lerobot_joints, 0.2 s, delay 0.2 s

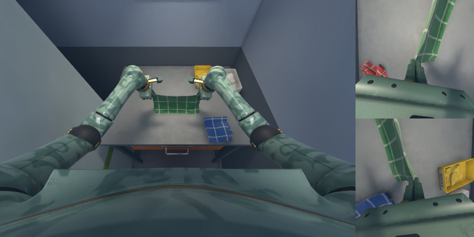R joints 39 13 -35 79 55 -95 -32, 566 -125 934, 36 16 -92, 93 0 37, 3. L joints 39 15 -35 79 58 -94 -34, 569 143 934, 36 -17 -92, -93 0 -36, 3. Torso joints 445. Base. Head 0 60. Camera 101 0 1465, 50 0 -87, 0 -100 0
{"right_j1.pos": 38.6, "right_j2.pos": 12.7, "right_j3.pos": -35.0, "right_j4.pos": 78.7, "right_j5.pos": 54.8, "right_j6.pos": -94.8, "right_j7.pos": -31.9, "right_grip.pos": 2, "left_j1.pos": 38.8, "left_j2.pos": 15.2, "left_j3.pos": -34.5, "left_j4.pos": 78.7, "left_j5.pos": 57.6, "left_j6.pos": -93.7, "left_j7.pos": -34.1, "left_grip.pos": 3, "t1.pos": 444.6, "forward.pos": 0.0, "left.pos": 0.0, "turn_left.pos": 0.0, "pan.pos": 0.0, "tilt.pos": 60.1}

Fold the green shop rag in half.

{"right_j1.pos": 39.6, "right_j2.pos": 12.3, "right_j3.pos": -35.0, "right_j4.pos": 76.7, "right_j5.pos": 54.5, "right_j6.pos": -93.7, "right_j7.pos": -33.0, "right_grip.pos": 4, "left_j1.pos": 39.7, "left_j2.pos": 14.8, "left_j3.pos": -34.6, "left_j4.pos": 76.8, "left_j5.pos": 57.2, "left_j6.pos": -92.6, "left_j7.pos": -35.1, "left_grip.pos": 5, "t1.pos": 444.5, "forward.pos": -0.1, "left.pos": 0.0, "turn_left.pos": 0.0, "pan.pos": -0.1, "tilt.pos": 60.1}
